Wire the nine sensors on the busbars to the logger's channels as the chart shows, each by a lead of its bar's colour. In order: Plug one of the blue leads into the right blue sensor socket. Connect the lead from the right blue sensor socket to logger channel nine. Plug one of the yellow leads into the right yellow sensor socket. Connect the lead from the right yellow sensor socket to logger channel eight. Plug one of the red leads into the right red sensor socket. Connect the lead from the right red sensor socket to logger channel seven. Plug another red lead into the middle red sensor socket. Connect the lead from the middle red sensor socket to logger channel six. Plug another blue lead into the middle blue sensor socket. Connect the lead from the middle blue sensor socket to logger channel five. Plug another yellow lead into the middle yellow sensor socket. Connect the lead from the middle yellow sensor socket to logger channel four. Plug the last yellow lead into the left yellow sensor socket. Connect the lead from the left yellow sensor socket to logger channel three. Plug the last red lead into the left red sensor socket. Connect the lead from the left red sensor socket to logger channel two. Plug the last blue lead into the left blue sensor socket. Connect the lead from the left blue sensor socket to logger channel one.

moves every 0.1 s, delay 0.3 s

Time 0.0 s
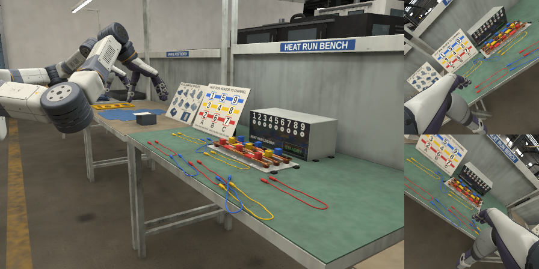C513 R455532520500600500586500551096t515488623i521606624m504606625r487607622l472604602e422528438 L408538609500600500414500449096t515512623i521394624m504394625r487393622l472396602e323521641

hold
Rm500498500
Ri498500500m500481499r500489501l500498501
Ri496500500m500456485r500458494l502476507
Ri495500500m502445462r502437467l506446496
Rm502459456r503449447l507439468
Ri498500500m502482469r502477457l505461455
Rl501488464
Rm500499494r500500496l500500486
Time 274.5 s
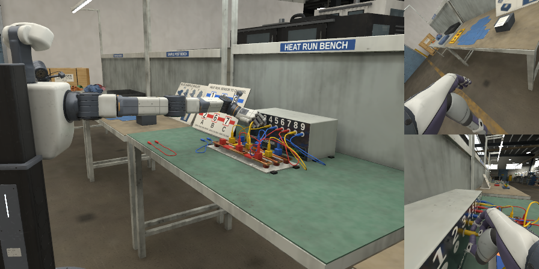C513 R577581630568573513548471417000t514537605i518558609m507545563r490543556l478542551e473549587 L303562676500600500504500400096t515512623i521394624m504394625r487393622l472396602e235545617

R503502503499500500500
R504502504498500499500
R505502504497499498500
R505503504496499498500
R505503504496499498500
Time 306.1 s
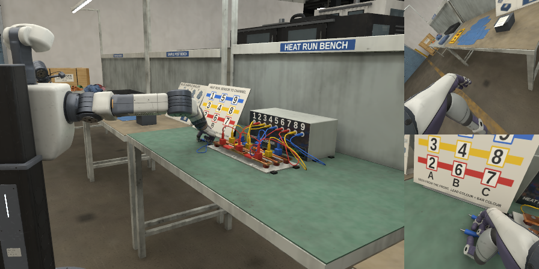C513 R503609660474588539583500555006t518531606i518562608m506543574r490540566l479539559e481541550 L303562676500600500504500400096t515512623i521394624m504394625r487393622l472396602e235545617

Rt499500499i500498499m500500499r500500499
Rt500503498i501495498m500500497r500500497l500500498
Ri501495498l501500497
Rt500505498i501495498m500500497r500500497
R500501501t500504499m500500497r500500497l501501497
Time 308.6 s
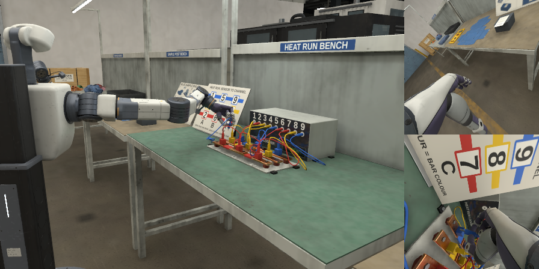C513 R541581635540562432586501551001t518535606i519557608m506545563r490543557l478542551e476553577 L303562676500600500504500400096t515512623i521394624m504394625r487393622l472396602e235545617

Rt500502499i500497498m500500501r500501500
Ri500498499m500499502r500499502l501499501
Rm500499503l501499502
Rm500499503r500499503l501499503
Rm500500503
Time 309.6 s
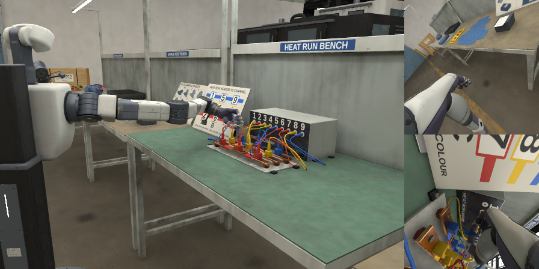C513 R548583632545547424586500551001t517535606i519557608m506544567r490542560l479540554e476554579 L303562676500600500504500400096t515512623i521394624m504394625r487393622l472396602e235545617

R503512499e500499502
R504508500
R504503502
R506502504
R509501506
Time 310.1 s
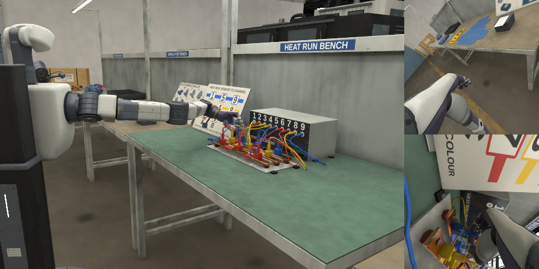C513 R549588631545547424586500551001t517535606i519557608m506544567r490542560l479540554e476555579 L303562676500600500504500400096t515512623i521394624m504394625r487393622l472396602e235545617

R510500506
R509499505
R508499501
R507500497
R507500493
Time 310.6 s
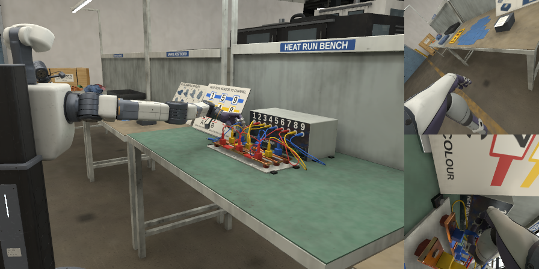C513 R553589633545547424586500551001t517535606i519557608m506544567r490542560l479540554e474556584 L303562676500600500504500400096t515512623i521394624m504394625r487393622l472396602e235545617

R506500492
R504500493
R502500495
hold
hold
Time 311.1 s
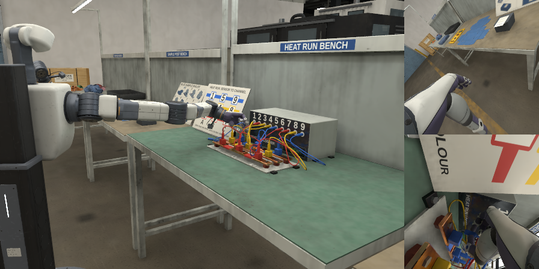C513 R556589631545547424586500551001t517535606i519557608m506544567r490542560l479540554e474556583 L303562676500600500504500400096t515512623i521394624m504394625r487393622l472396602e235545617

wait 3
R503500497
R505501495
R507501492
R507501492
R506500494
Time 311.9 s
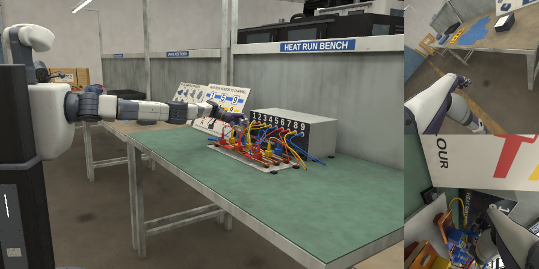C513 R557589630545547424586500551001t517535606i519557608m506544567r490542560l479540554e475555582 L303562676500600500504500400096t515512623i521394624m504394625r487393622l472396602e235545617

R504500497
R499498501
R494496506
R492492509
R492490509
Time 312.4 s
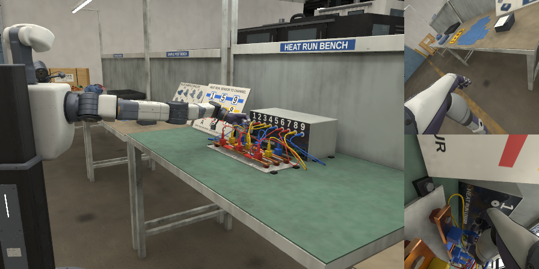C513 R560589627545547424586500551001t517535606i519557608m506544567r490542560l479540554e475555580 L303562676500600500504500400096t515512623i521394624m504394625r487393622l472396602e235545617

R491490505
R489493500
R490496495
R491498493
R495499494
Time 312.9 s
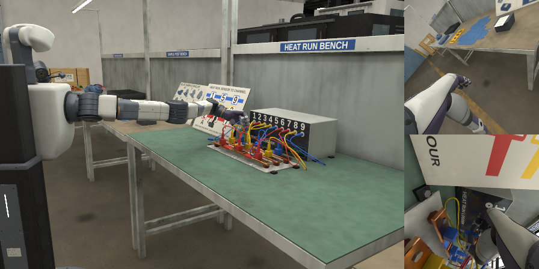C513 R555585630545547424586500551001t517535606i519557608m506544567r490542560l479540554e475554580 L303562676500600500504500400096t515512623i521394624m504394625r487393622l472396602e235545617

hold
hold
hold
hold
R499501500501500498500t500503499i500496499
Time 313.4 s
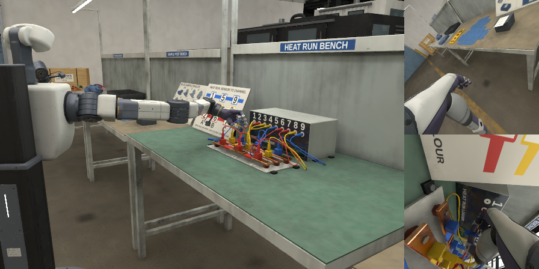C513 R552584628545547424586500551001t517535606i519557608m506544567r490542560l479540554e477553576 L303562676500600500504500400096t515512623i521394624m504394625r487393622l472396602e235545617

R498503500502500496500t501504498i501496498m500500499r500500499
R499504499l500501499
R500504500i501496498m500500498r500500498
R500504500l500501499
R499504501
R499503500
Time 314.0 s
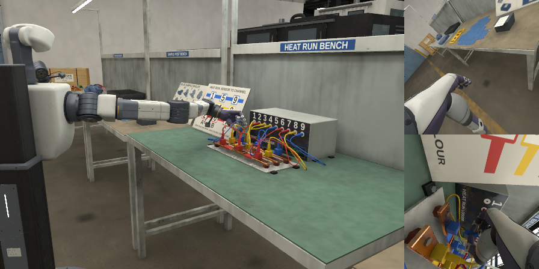C513 R552585628547547425586496551001t518535606i519557608m506544567r490542559l478541554e477553575 L303562676500600500504500400096t515512623i521394624m504394625r487393622l472396602e235545617

R500503501
hold
hold
R500501500t500505498i501495497m500501499r500501499l500500499
Rt500506498i501494497m500501498r500501498
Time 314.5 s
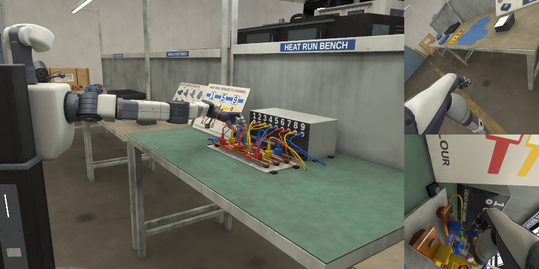C513 R552587628547547425586496551001t518535606i519557608m506544565r490542558l478541553e477554576 L303562676500600500504500400096t515512623i521394624m504394625r487393622l472396602e235545617

Rt501507498i501493497l500500498
R500502500t501512494i502488493m500499500r499500500l501500500
R500504499t503520488i504482487r500500501
R501506499t504524484i505478483
R500507499m500501499r500500499l500500499
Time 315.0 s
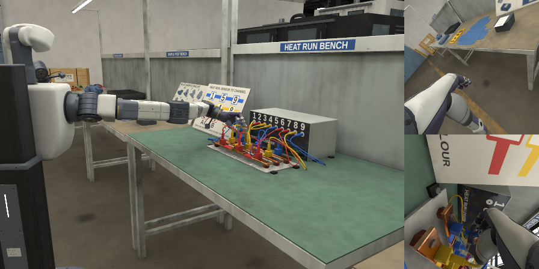C513 R552587628547547425586496551000t517535606i519557608m506545564r490543556l478541551e477554576 L303562676500600500504500400096t515512623i521394624m504394625r487393622l472396602e235545617

R500508500500501500500
R500507500500502500500
R500508501499504501500r500501499
R500508501499505501500
R500509501499506501500
